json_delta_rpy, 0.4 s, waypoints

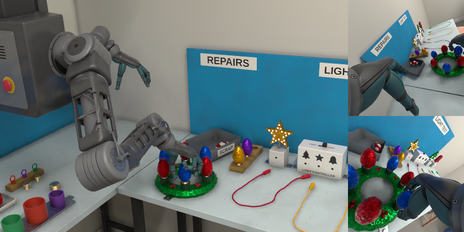R 284 -386 900, 0 -1 -100, 74 -68 1, 54, tips 15 12 125, 23 81 126, 6 81 125, -10 41 65. L 455 -61 1126, 0 -3 -100, -61 79 -2, 96, tips 15 12 123, 21 -106 124, 4 -106 125, -13 -107 122. Camera -809 -1073 1610, 78 51 -36, 53 -85 -6

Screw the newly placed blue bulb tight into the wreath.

{"right": {"position": {"x": 0.9, "y": 1.5, "z": 0.7}, "rotation": {"roll": 0.5, "pitch": 0.0, "yaw": 44.7}, "thumb": {"thumb_x": -0.1, "thumb_y": 0.4, "thumb_z": 0.0}, "index": {"index_x": 0.0, "index_y": 0.2, "index_z": 0.0}, "middle": {"middle_x": 0.0, "middle_y": -0.2, "middle_z": 0.0}, "ring": {"ring_x": 0.0, "ring_y": 0.1, "ring_z": 0.3}}, "left": {"position": {"x": 0.5, "y": 0.1, "z": 0.3}, "rotation": {"roll": 0.1, "pitch": 0.0, "yaw": 0.0}}}
